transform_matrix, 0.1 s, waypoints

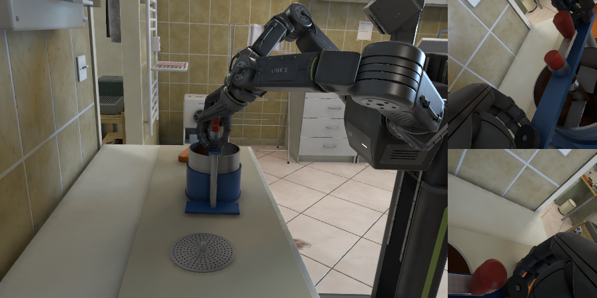R 537 -59 999, -1 0 -100, 85 -53 -1, 21, tips 13 22 104, 18 56 105, 3 56 105, -11 52 102, -23 54 92. L 535 140 998, -2 1 -100, -85 53 2, 21, tips 11 -23 104, 17 -57 105, 3 -57 104, -11 -54 102, -24 -55 92. Base. Camera 538 997 1275, -3 -95 -32, -100 1 4
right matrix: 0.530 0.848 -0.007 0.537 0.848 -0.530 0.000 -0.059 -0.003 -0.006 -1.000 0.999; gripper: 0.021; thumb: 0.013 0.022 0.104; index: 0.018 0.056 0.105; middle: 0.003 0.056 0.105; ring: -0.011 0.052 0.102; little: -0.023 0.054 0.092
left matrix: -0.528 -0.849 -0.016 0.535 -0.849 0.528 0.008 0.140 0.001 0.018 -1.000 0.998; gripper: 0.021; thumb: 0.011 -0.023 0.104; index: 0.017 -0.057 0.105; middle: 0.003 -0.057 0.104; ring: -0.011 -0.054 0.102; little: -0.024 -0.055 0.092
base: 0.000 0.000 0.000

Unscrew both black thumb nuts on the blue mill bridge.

right matrix: -0.473 0.881 -0.005 0.537 0.881 0.473 0.000 -0.059 0.002 -0.004 -1.000 1.000; gripper: 0.006; thumb: 0.014 0.041 0.098; index: 0.017 0.045 0.102; middle: 0.003 0.051 0.104; ring: -0.011 0.050 0.102; little: -0.023 0.052 0.092
left matrix: 0.473 -0.881 -0.002 0.536 -0.881 -0.473 -0.006 0.138 0.004 0.004 -1.000 0.999; gripper: 0.007; thumb: 0.014 -0.039 0.098; index: 0.017 -0.045 0.102; middle: 0.003 -0.051 0.104; ring: -0.011 -0.052 0.102; little: -0.024 -0.053 0.092
